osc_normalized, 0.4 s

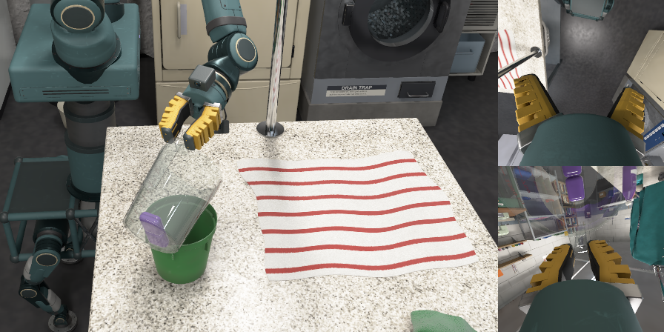R 265 -712 295, -51 -82 -26, 85 -52 0, 18. L 393 -18 460, 0 0 -100, 0 100 0, 87. Camera 239 -1486 848, 14 77 -62, 99 -13 6

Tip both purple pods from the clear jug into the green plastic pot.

[-0.080, -0.138, 0.057, 0.196, -0.120, -0.001, 0.82, 0.000, 0.000, 0.000, 0.000, 0.000, 0.000, -1.00]
